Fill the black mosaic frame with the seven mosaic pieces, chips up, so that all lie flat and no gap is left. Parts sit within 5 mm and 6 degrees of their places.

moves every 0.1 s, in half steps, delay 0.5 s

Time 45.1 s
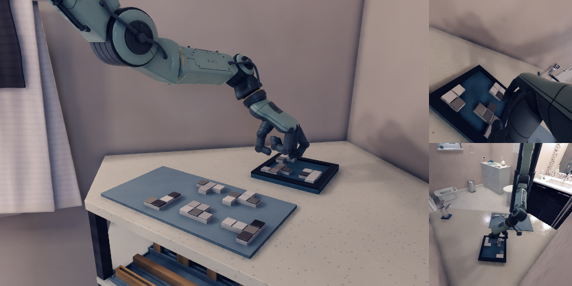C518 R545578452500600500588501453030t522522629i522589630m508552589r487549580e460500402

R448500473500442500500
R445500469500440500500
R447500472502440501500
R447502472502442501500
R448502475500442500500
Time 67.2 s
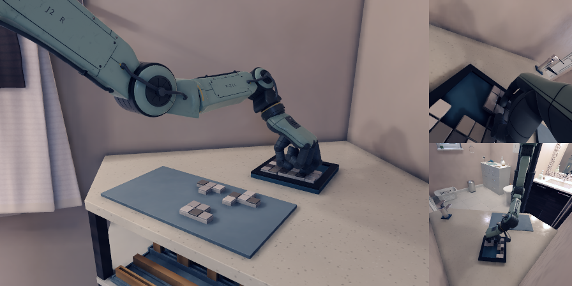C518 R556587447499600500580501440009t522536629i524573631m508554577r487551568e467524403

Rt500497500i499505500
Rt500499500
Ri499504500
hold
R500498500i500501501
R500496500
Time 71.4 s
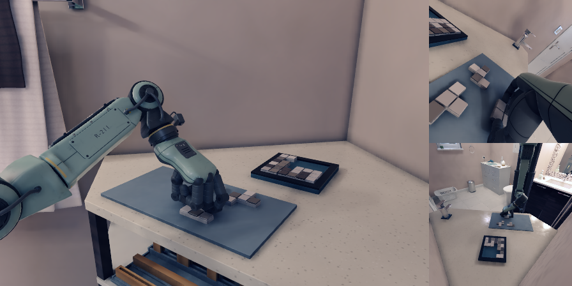C518 R492590402500600500582500443026t522525629i522587631m508552589r487549579e413559352

R500498500t501512496i502488496m500500496r500500497
R500494500m500500496r500500497
R502484501m500500496r500501497
R504474501500498500500
R513468510500492500500t500512497m500500496r500501497
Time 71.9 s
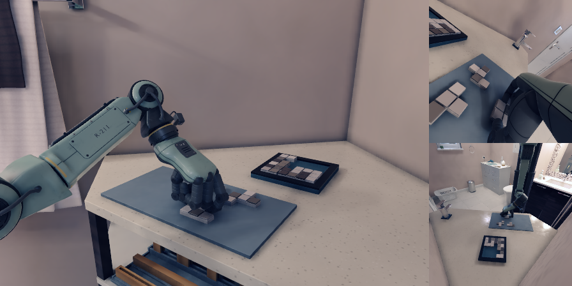C518 R492589402500600500582500443026t522525629i522587630m508552585r487549575e413559352

R529466520498484499500
R555470535498470499500m500501497r500501497
R577480550500458500500
R594490561500450500500
R602496567500444500500
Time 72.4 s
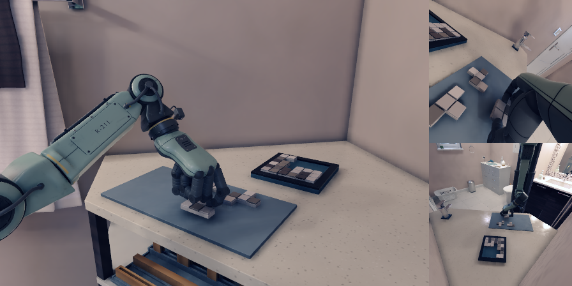C518 R493584403500600500583500445026t523525629i522587631m508552579r487550570e415559354

R604498568501440498500
R606500569503440497500
R606500569503442497500
R604498568501442498500
R601498566501442498500
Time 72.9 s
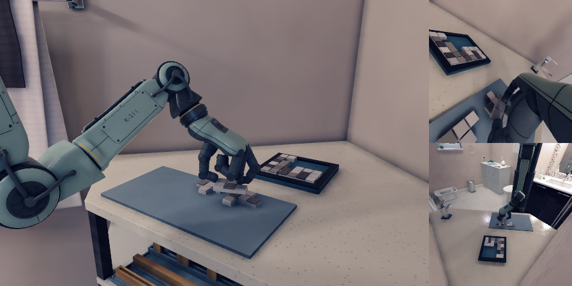C518 R514580418499600499598501482026t522525629i522587631m508553576r487551568e427557365

R598500563503446497500
R587500557503452497500
R575498550503458497500
R570498545503462499500
R562502540503466499500
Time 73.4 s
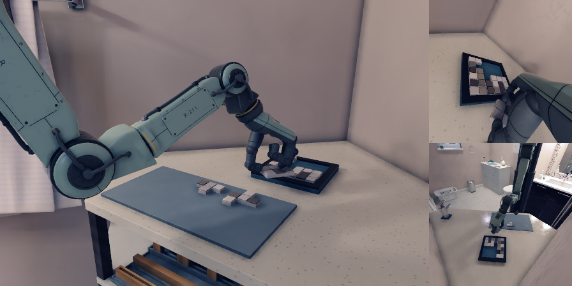C518 R542580437499600498593501537026t522525629i522587631m508553576r487551568e448549376

R551506534503470499500
R546508531503474499500
R537510526501480498500
R527514518501486498500
R513514510503492499500
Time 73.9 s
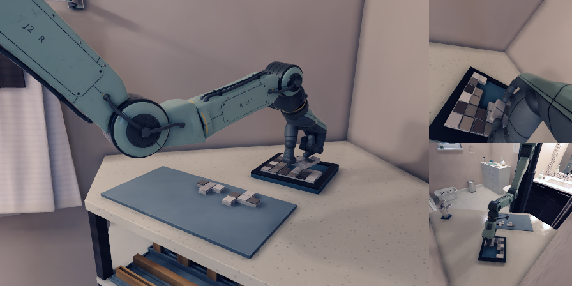C518 R562580451500600498572501570026t522525629i522587631m508553576r487551568e470533384

R505510504503496499500
hold
hold
R499500502
R499502502
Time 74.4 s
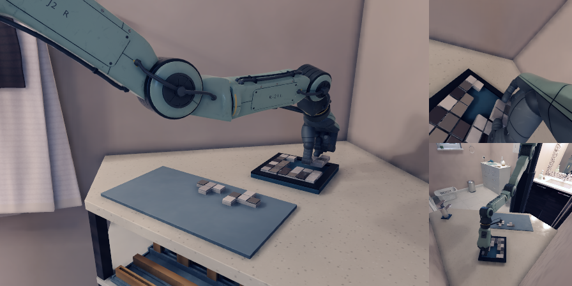C518 R571583457501600499558500581026t522525629i522587631m508553576r487551568e482520388

R500504500499498502500
R500504500
R500504500499500502500t501513496i501489497m500501500r499501500
R500506500
R500506500
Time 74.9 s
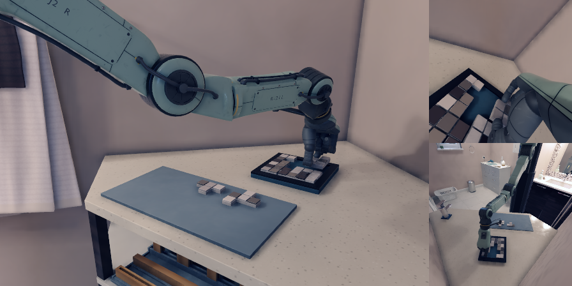C518 R571584457501600500558500582026t522525629i522587631m508553576r487551568e482520388

R500506500
R501506498
R503504499
R501504498
R501504498
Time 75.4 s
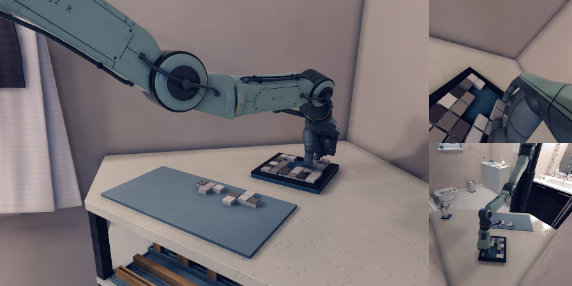C518 R571586457500600499557501582026t522526629i522587631m508554576r486552568e483518389

hold
hold
Rt501508497i502491497
Rt500502499i500497499
Rt500499500i500501500
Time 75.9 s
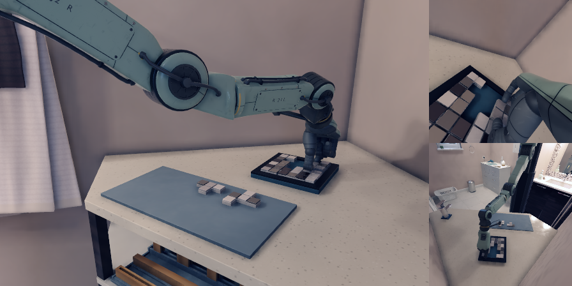C518 R571587457500600499557501582026t522526629i522587631m508554576r486552568e483518389

R500498500
Rt500499500i500502500
Rt500498500i500503500m500499505r500498504
Rm500498509r500499506
Ri500501499m500498509r501499506
Rm500500507r501499506
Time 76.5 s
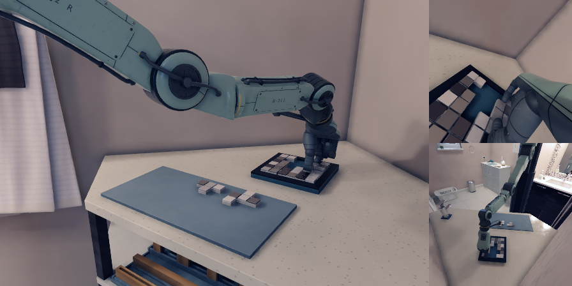C518 R572587456500600499557501582027t522525629i522587631m508554576r486552568e484518389

R500498500m500500505r500499505
R500492500r500499504
R498484499r500499503
R494478498
R483474495
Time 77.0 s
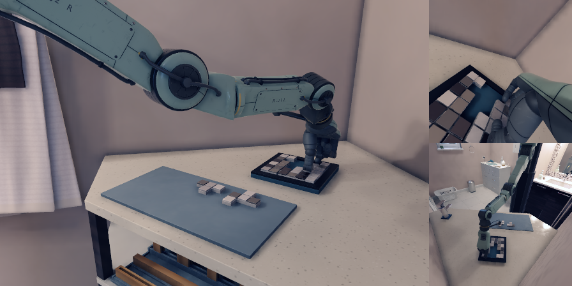C518 R572587456500600499557501582029t522523629i522590631m508552584r486550573e484518389

R468474489
R451484482i500499500
R439492480
R432498477
R422500473
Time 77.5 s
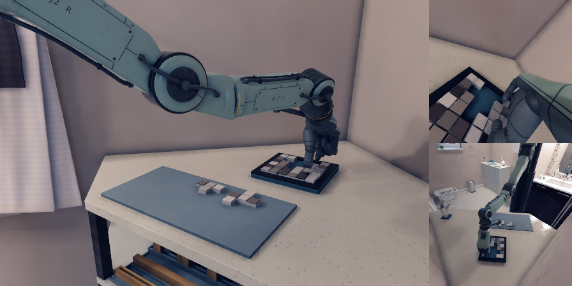C518 R571584456500600499557501582029t522523629i522590630m508552589r487548580e483519388

R413502469
R406502466
R396502464
R388502462
R386502461
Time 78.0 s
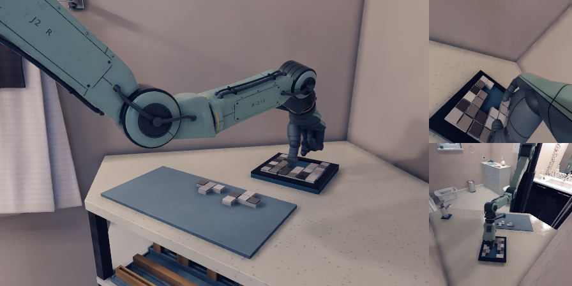C518 R558580451500600499558500582029t522523629i522589630m508552589r487548580e470534383

R385502460501500503500
R385504460
R392510463
R408518467
R430522476
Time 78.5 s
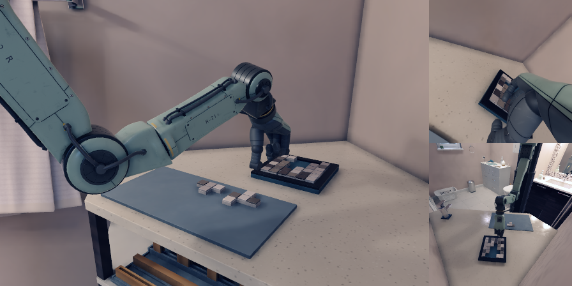C518 R528580440501600500558500582029t522523629i522589630m508552589r487548580e443552369

R457524485
R480522492
R493514497
R498506499
hold
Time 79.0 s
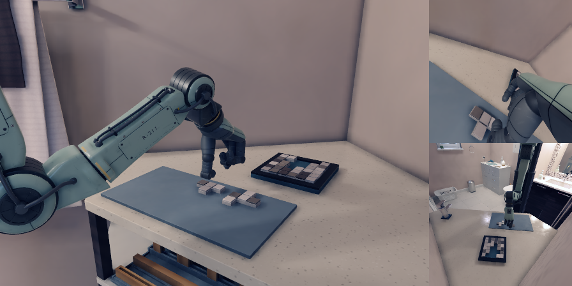C518 R502582430501600500558499582029t522523629i522589630m508552589r487548580e423558358

hold
hold
R500508500
R500514500
R500518500
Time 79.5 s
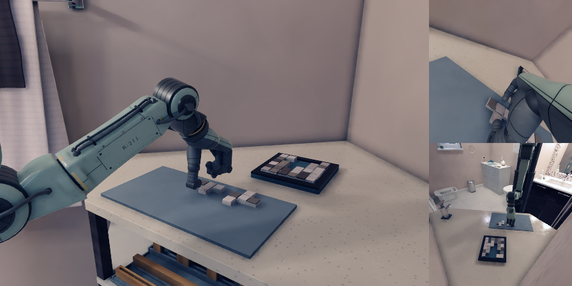C518 R496586428500600500558500582029t522523629i522589630m508552589r487548580e417559354

R500516500t499501500i500498500
R500508500t500504499i501495500
hold
R500498500t500502500i499500500
Rt500504499i500497499m500500499r500500499
Rm500500497r500501497
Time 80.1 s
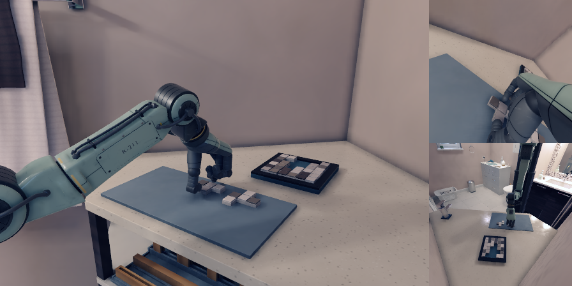C518 R496589428500600500558500582028t522523629i522589630m508552589r487548580e416559353

Rt501504499i501495499r500500497
Rt501505499m500500497r500500497
Ri501494498m500500497r500500497
Rt500507498i501493498m500500497r500501497
R500498500m500500497r500501497
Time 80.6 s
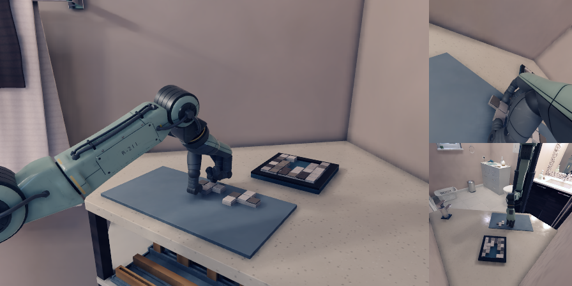C518 R496589428500600500558500582026t522525629i522587631m508552588r487549578e416559353

R500494500
R502484501t500509497i501492497m500501497r500501498
R504474501
R514468508i501490497m500501498r500501498
R532466517t500510497m500500498
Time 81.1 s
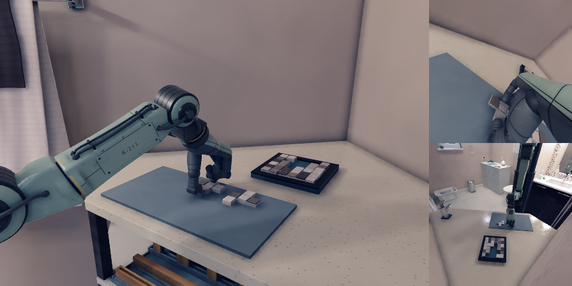C518 R496589428500600500558500582026t522525629i522587631m508552583r487549573e416559353

R557474529t501511497i502489496m500500498r500500498
R581482539
R599490548
R608496554499500497500t501512497i502488496m500501498r500501498
R609498557
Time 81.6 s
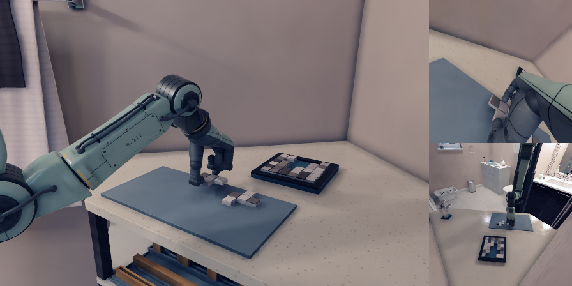C518 R500582430500600500558500582026t522525629i522587631m508553579r486551571e422558357

R609498557
R604498553
R599498548
R590498545
R581500541
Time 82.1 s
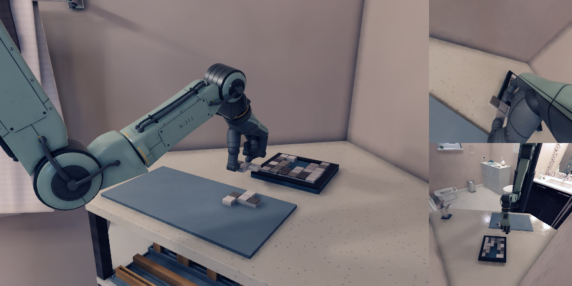C518 R526580444500600499557501582026t522525629i523587631m508554576r486551568e445551372

R575500539
R566502533501500496500
R555504529
R548508526
R539512520
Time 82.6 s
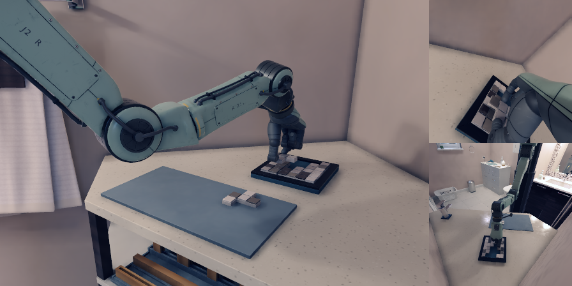C518 R549580456499600499557502582026t523525630i523587631m508554576r487552568e463539383

R529516514
R516516509
R505508504
R499504502
R498502499501500498500
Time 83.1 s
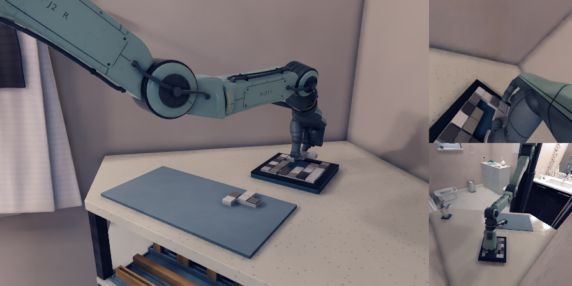C518 R565581465500600499557501582026t523525630i523587631m508554576r487552568e478522392

hold
R500500500
hold
R500500500502500501500
R500502500504502506500
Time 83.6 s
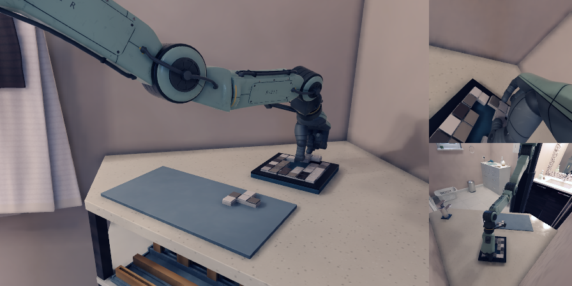C518 R568584466501600499557500582026t523525630i523587631m508554576r487552568e482516394

R501504498
R503504499
R500508500
R500508500
R500508500
R502508501
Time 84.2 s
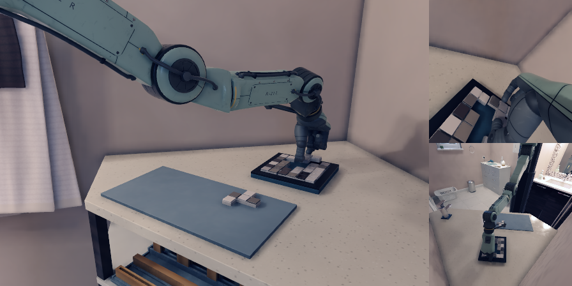C518 R568585467499600501558500582026t523525630i523587631m508554576r487552568e483515394

R502510501
R502508501
R500506500
hold
hold
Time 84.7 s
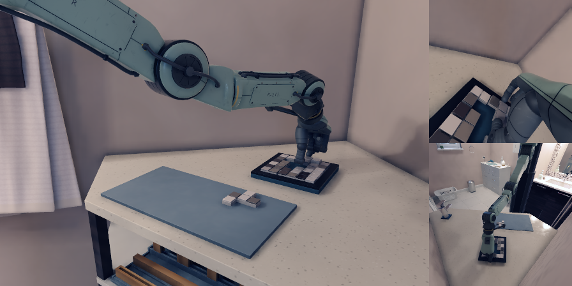C518 R568586466498600501558500581026t523525630i523587631m508554576r487552568e484514394

hold
Rt500511496i501489496
Rt500505499i500495499
Rt500499500i501500500
R500500500i500501500
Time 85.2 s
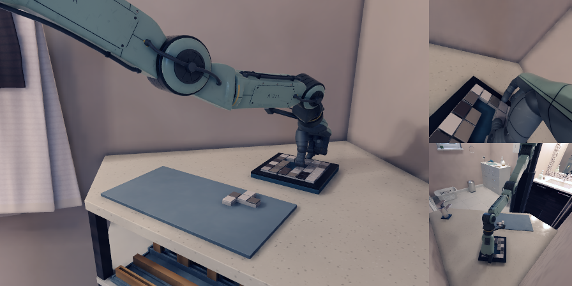C518 R569588467498600501558500581026t523525630i523587631m508554576r487552568e485512395

Rt500499500
Rt500498500i500502500
Rt500497500i500503500
Rt500498500i500502500m500499503r500499502
Ri499501500m500499507r500498506
R500498500t499501500m500500507r500499506
R500494500m500500507r500499507
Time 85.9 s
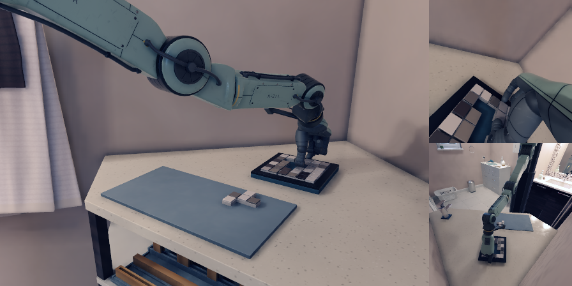C518 R569588467498600501558500581029t522523629i523588631m508554576r487552568e485512395

R498488499t500501499m499499506r500499506
R498478499m499499505
R492472493r500499502
R481470484m500500501r500500501
R468478472r500500501
R460486465
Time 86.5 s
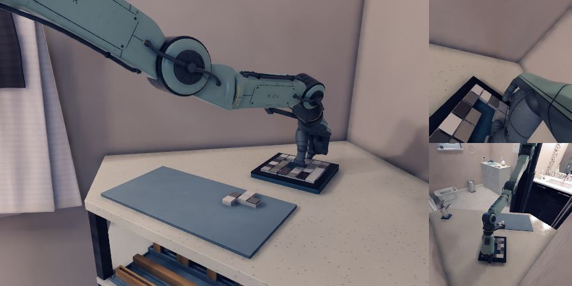C518 R569588467499600501558500581030t522523629i522590631m508553586r487549576e484513394

R454492458
R448496453
R439498448
R433500441
R425502433497498501500
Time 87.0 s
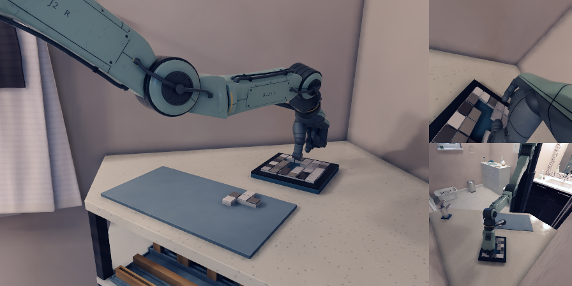C518 R565581463499600501558500581029t522523629i522590631m508552589r487549579e478522390

R420502427
R414502424
R412502424
R411504421
R413506422497500501500
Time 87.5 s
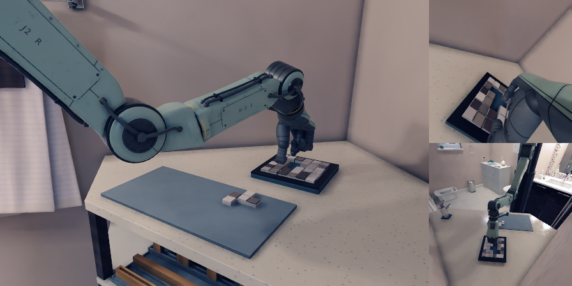C518 R548580447500600501558499581029t522523629i522590631m508552589r487549580e460543377

R423512430
R433520441
R453524457499498502500
R473526476
R489520489
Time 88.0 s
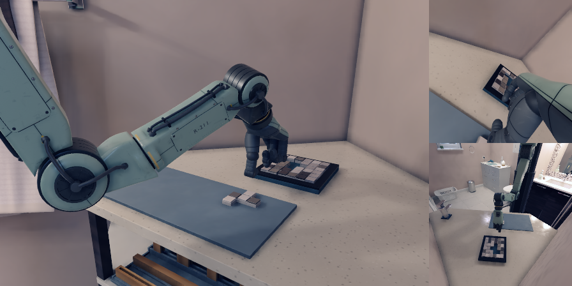C518 R525580426500600501558499582029t522523629i522590631m508552589r487549580e437555362

R497512497
hold
hold
R500500500
hold
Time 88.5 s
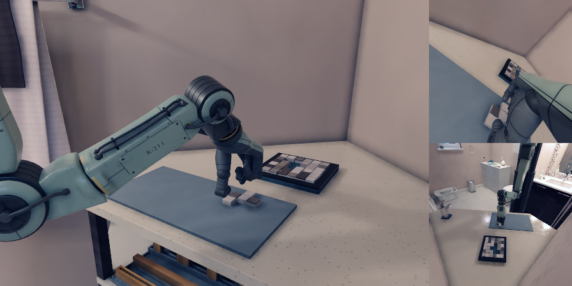C518 R513584414501600501557499582029t522523629i522590631m508552589r487549580e425558355

hold
R500506500
R500512500
R500516500
R500518500i500499500
Rt500504500i500496500
Ri500495500
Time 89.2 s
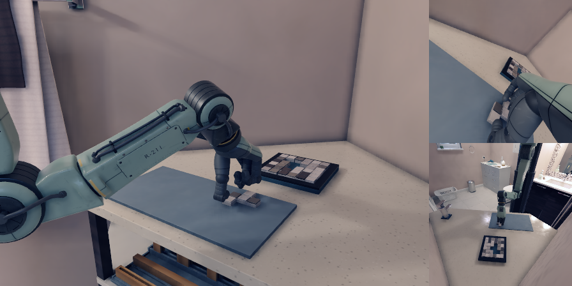C518 R512586413500600500557500582029t522523629i522590631m508552589r487549580e424558355

Rt500499500i501495500
Rt500503499i500497498
Rt500508498i501494497m500500497r500500497
Ri501495498m500500496r500500496
Rt501508498i501492498m500500496
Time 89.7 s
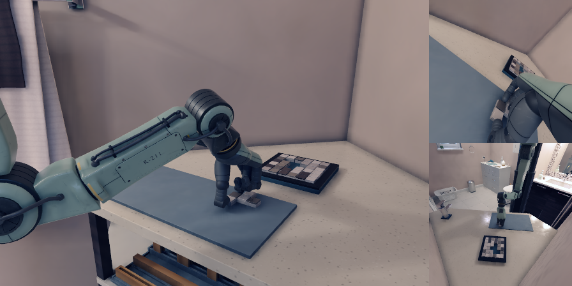C518 R512590413500600500557500582026t522525629i522587631m508552589r487549580e423558355

Rt501508498m500500496r500500497
Rt501509497i501491497m501500496r500500497
R500498500i501490497m501500496r500500497
R500494500t501510497i502490497m500500496r500501497
R500480500
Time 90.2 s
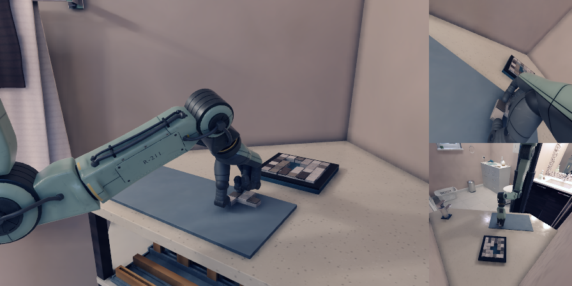C518 R512590413500600500557500582026t522525629i522587630m508553586r487549576e423558355

R502466501500502500500t500511497i502488496m500501497r500501497
R509452510500508500500
R520440521498518499500t500512497m500501498r500501497
R536434540498534499500
R552432560500548500500
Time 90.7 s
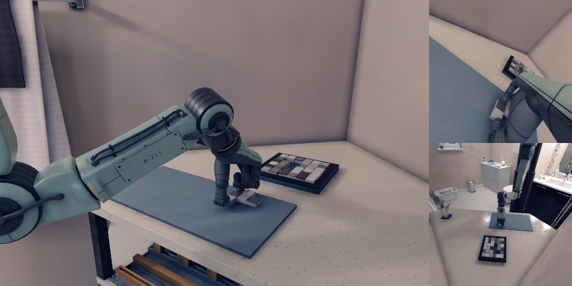C518 R512589413500600500557500582026t523525629i522587631m508553579r487549572e423558355

R563434573500558500500
R569438580500564500500
R570450582498568499500
R572462583498568499500
R567476574499562497500
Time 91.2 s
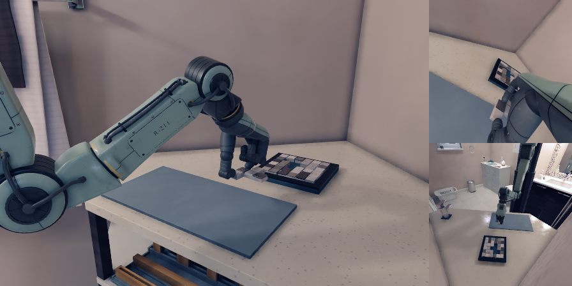C518 R520572422500600500576500565026t522525629i522587631m508554576r487551568e434556362

R556488564499554497500
R550496557499548497500
R544498550499542497500
R537502541499536497500
R534502538499532497500
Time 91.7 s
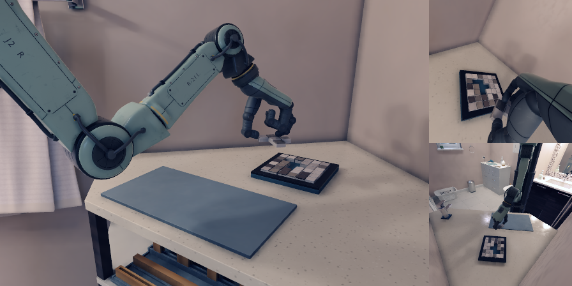C518 R538560444499600499600501509026t522525629i522587631m508554576r487551568e453543387

R533502535501530498500
R531500534501528498500
R525500529500524500500
R522498526500520500500
R519498523501518498500
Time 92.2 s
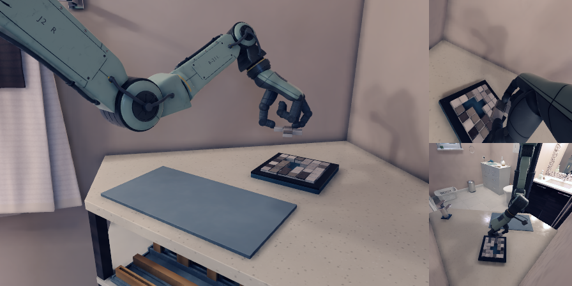C518 R548559456499600498596500473026t522525629i522587631m508554576r487551568e461530401

R520498521501518498500
R516500515500516500500
R511498511500510500500
R504498506
hold
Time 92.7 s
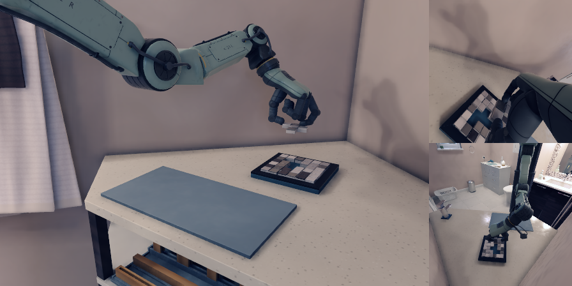C518 R556559466500600499586500450026t522525629i522587631m508554576r487551568e470510415

hold
hold
hold
R500506500e500506500
R500520500e500520500
